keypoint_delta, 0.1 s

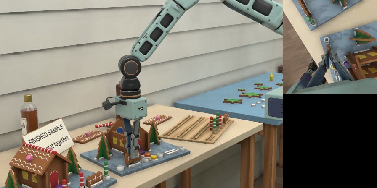R -42 489 1349, 0 100 0, -63 0 78, 7. Base. Camera 549, -1 22 98, 100 3 0

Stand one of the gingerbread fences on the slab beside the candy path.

R500507501497501503503501496 B500500500
